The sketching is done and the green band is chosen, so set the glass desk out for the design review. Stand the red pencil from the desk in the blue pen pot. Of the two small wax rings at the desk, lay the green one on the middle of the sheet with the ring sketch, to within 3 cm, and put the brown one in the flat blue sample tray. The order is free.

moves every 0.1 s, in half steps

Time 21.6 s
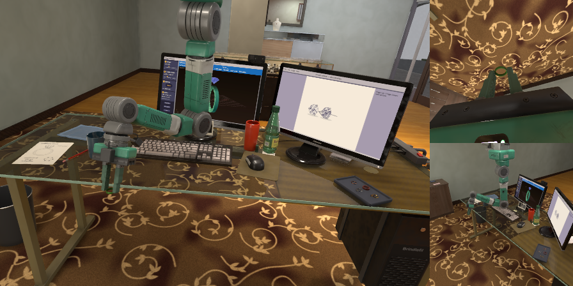C524 R428613415491594466596499471026e486586499

R383502545500532503500
R385502551500532503500
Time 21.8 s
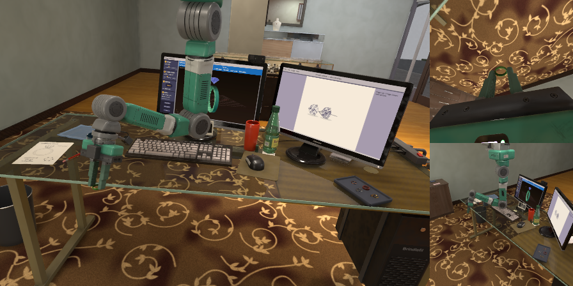C524 R417613420486593467592499460026e484587497

R387502557500532500500
R391502562500530500500
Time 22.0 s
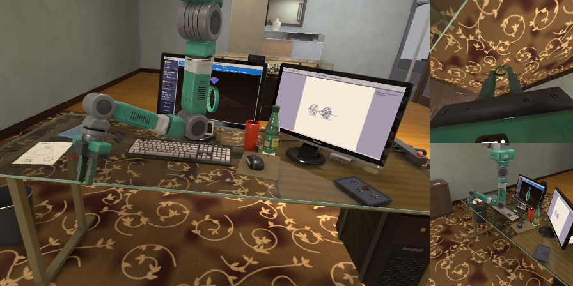C524 R406614426483593468587499451026e482587493

R394502566501530502500
R400502570501530502500
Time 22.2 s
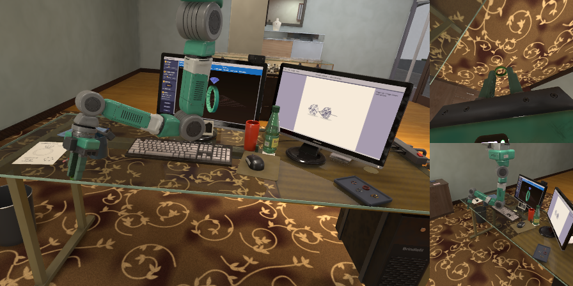C524 R396614432480593470582499442026e480586490

R403502575501528502500
R404502579501526502500
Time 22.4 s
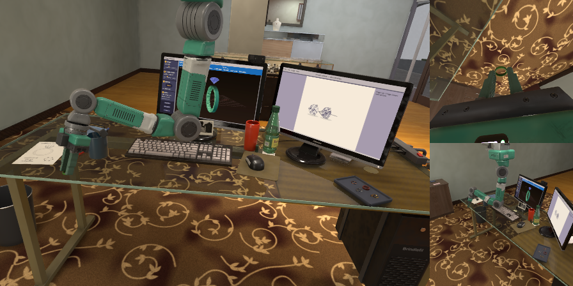C524 R386614440477593472576499435026e477586487

R409502585500526503500
R413502590500526503500
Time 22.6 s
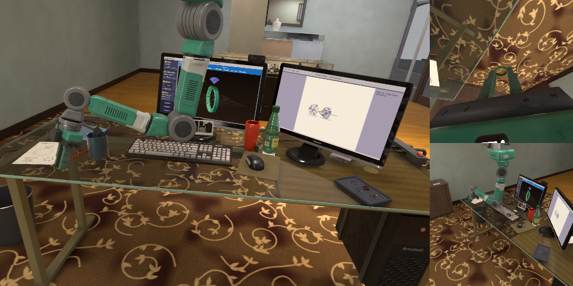C524 R377614448474593474570499428026e473585484

R416502595501526502500e459490466
R419502595500526500500
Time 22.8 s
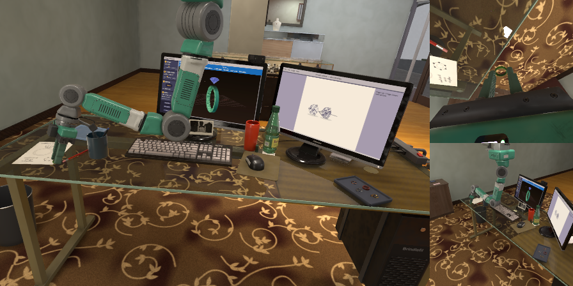C524 R369615458472593476563499423026e469584482

R424502591500524500500
R426502600501524502500
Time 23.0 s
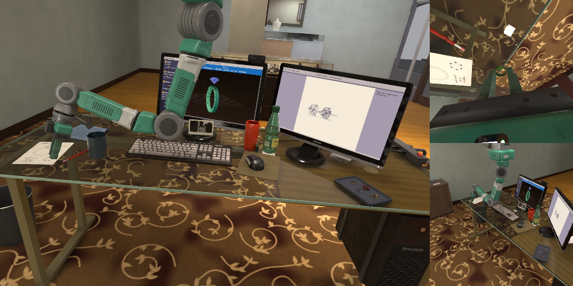C524 R362615467471593478557499418026e464583478

R427502602501524502500
R429502601501524502500
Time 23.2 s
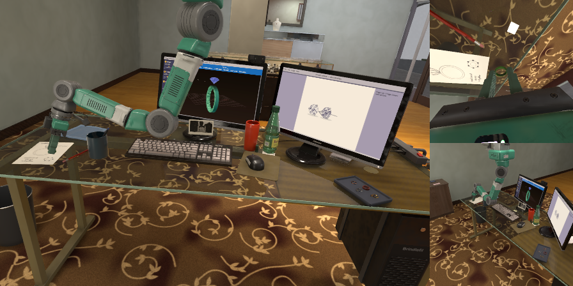C524 R355615477469593481550499413026e458581477

R430502602503524500500
R431500604503522500500
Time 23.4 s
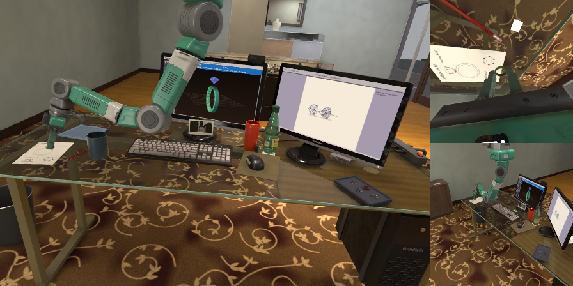C524 R348616488467593484543499410026e451578476

R433500603501522502500
R438500596501520502500e431462508
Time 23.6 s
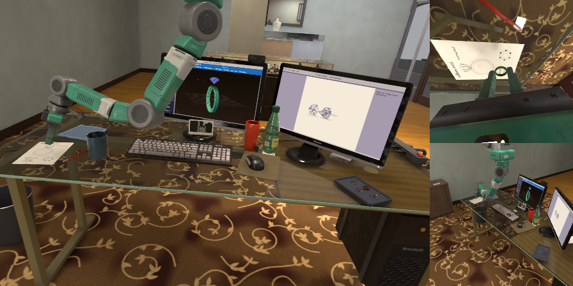C524 R342616498466593486536499407026e444575477

R453502577501518502500
R466500551501512502500
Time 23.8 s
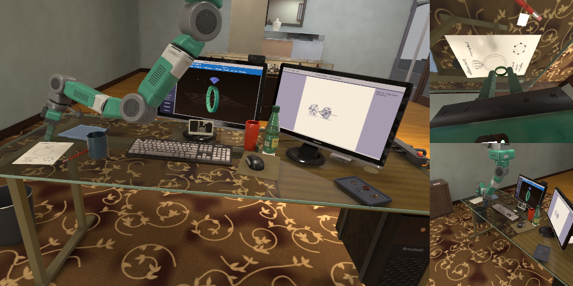C524 R337616505465593488531499405026e438571478

R484500525
hold
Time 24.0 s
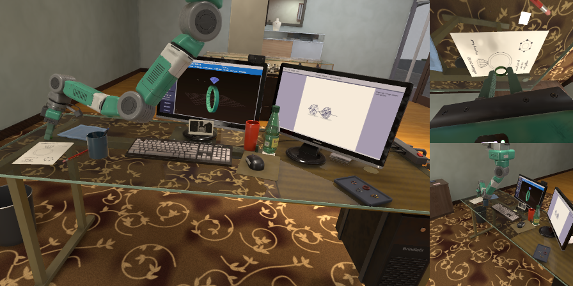C524 R336616507465593489529500404026e435570479

hold
hold
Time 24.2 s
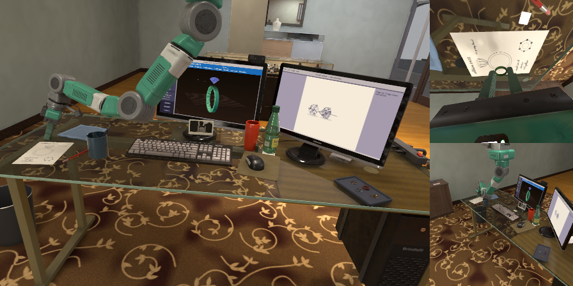C524 R336616507465593489530500404026e435570479

R500500500
R496510498
R489526496
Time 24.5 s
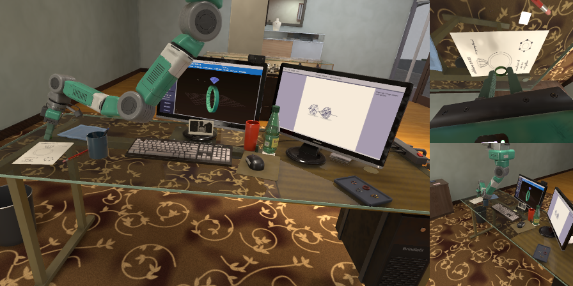C524 R336616507465593489530500404026e435570479

R484542492
R481550492
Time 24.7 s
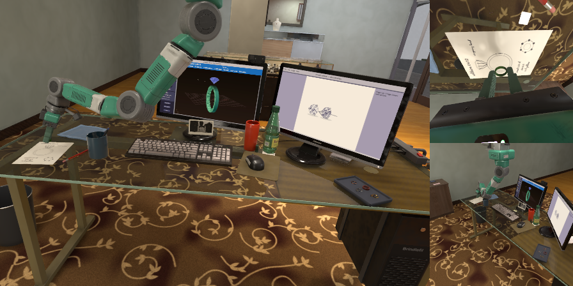C524 R334620506465593489530500404026e434569480

R484550492
R489538496
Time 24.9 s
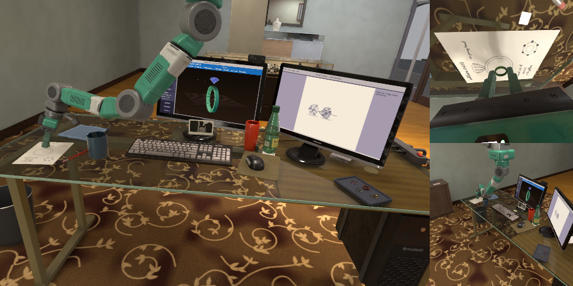C524 R332625506465593489530500404026e433568481

R496528498
R499524498
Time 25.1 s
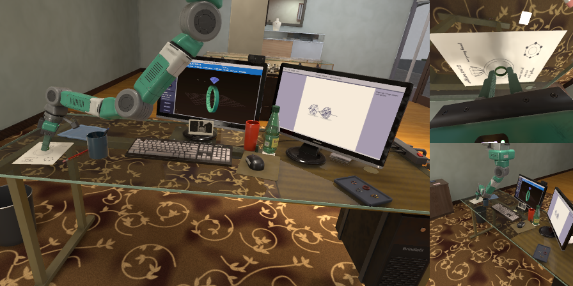C524 R332628505465593489530500404026e433568481

R500520500502500499510
R500510500502500499509
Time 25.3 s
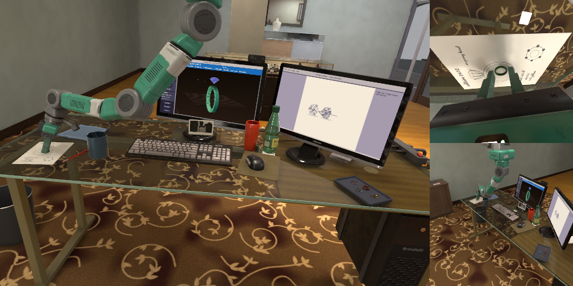C524 R332631505465593489530500404036e433568481

hold
hold
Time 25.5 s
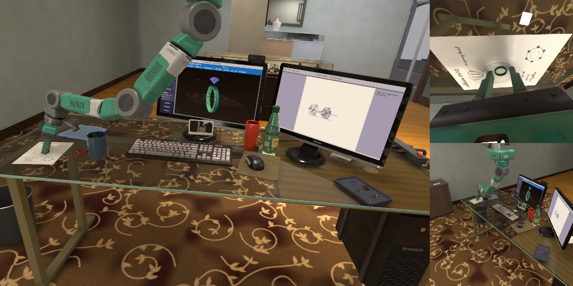C524 R332631505465593489530500404035e433568481

hold
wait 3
R508478501
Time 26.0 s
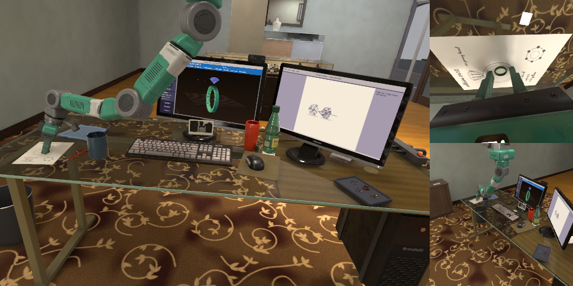C524 R332631505465593489530500404035e433568481

R518456501500496497497
R534444494507486492500
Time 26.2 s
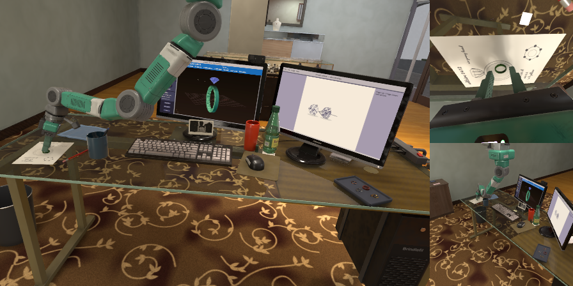C524 R333627506466593489530500405035e434569481

R542450485513476485500
R545464480517468482500
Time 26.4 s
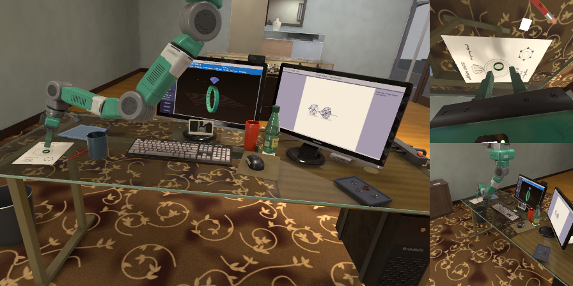C524 R337621504470595491537503407035e436570480

R543476480517466479500
R541486481517466479500
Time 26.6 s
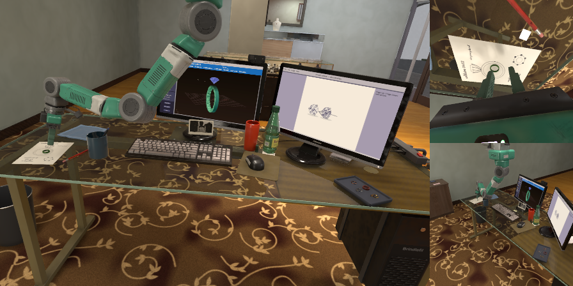C524 R341619502477597493548505412032e436570479

R540492479517468479500e503498488
R539496478517468479500
